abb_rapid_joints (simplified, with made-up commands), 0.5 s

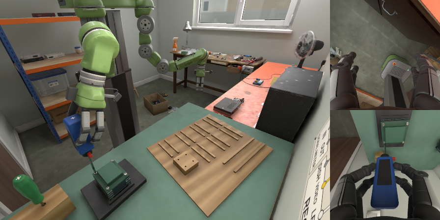R joints 33 18 73 31 102 138 93, 482 -581 1095, -7 -44 -89, 99 -17 1, 35, tips 19 -26 145, 18 25 145, -18 26 146, -18 -26 146. L joints 34 -6 39 79 58 -146 140, 411 425 850, -1 0 -100, 44 -90 0, 126, tips 18 74 147, 18 -74 147, -18 -74 147, -18 74 147. Torso joints 728. Base. Camera 862 -712 1378, -49 69 -54, 83 56 -3
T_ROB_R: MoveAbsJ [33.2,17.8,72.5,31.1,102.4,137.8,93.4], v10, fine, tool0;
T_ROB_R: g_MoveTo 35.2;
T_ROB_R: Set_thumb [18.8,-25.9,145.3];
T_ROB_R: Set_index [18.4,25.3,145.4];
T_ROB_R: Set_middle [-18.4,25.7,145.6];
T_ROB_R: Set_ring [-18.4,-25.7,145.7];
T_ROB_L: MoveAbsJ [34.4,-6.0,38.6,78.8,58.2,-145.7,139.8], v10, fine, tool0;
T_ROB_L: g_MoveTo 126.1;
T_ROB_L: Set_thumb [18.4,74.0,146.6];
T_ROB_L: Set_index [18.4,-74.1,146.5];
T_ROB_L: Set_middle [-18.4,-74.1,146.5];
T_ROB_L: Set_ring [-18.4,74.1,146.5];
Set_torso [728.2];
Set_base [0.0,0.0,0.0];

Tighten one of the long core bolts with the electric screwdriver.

T_ROB_R: MoveAbsJ [33.3,17.6,71.7,31.2,102.8,137.3,93.8], v10, fine, tool0;
T_ROB_R: g_MoveTo 20.6;
T_ROB_R: Set_thumb [18.6,-3.0,137.0];
T_ROB_R: Set_index [18.4,-7.0,131.9];
T_ROB_R: Set_middle [-18.4,-6.8,132.0];
T_ROB_R: Set_ring [-18.4,6.6,132.0];
T_ROB_L: MoveAbsJ [34.3,-6.0,38.7,78.8,58.3,-145.8,139.9], v10, fine, tool0;
Set_base [-0.1,-0.1,0.0];
